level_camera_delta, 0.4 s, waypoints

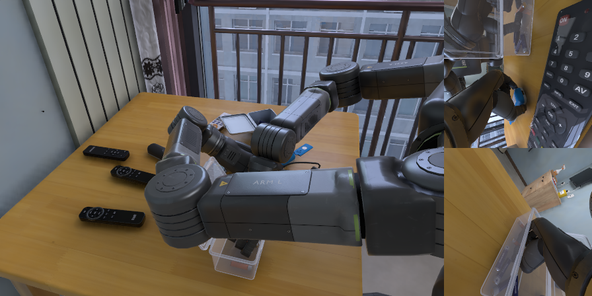R 17 574 460, -28 96 2, -25 -5 -97, 1, tips 17 34 105, 19 55 107, 7 44 64, -10 42 58, -22 41 52. L 57 560 659, 49 76 43, -66 -1 75, 20, tips 15 -23 124, 14 -71 125, 7 -45 62, -10 -43 56, -22 -42 51. Base. Camera 573, -3 58 82, 100 5 0

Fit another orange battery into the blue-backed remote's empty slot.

R500493500500500500499t500501499i500498499m500500500r500500500l501499501 L500505499499500500485t508459483i508540483m500500500r499500501l500500500 B500500500
